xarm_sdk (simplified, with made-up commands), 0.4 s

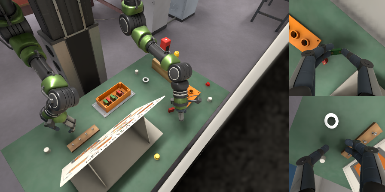R 160 -282 912, 0 0 -100, 70 72 0, 40, tips 0 -29 145, 12 28 146, -12 28 146. L 490 153 917, 18 24 -95, 56 -83 -10, 22, tips 0 20 145, 12 -16 146, -12 -22 147. Base. Camera 619 -310 1604, -38 47 -79, 73 68 6
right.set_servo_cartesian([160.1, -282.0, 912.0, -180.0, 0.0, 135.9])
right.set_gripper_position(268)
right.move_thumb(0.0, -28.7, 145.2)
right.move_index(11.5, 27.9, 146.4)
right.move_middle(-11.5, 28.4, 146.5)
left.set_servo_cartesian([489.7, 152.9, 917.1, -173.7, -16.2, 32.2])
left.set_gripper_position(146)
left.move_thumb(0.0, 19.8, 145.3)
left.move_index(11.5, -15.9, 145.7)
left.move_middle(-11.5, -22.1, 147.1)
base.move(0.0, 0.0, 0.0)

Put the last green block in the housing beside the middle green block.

right.set_servo_cartesian([159.3, -281.9, 912.2, -180.0, 0.0, 135.9])
right.set_gripper_position(271)
right.move_thumb(0.0, -29.3, 145.2)
right.move_index(11.5, 28.1, 146.4)
right.move_middle(-11.5, 28.1, 146.4)
left.set_servo_cartesian([386.9, 120.2, 937.1, -173.4, -15.6, -11.3])
left.set_gripper_position(47)
left.move_thumb(0.0, 16.1, 144.0)
left.move_index(11.5, -15.6, 145.7)
left.move_middle(-11.5, -17.4, 145.5)
base.move(0.1, 0.1, 0.0)
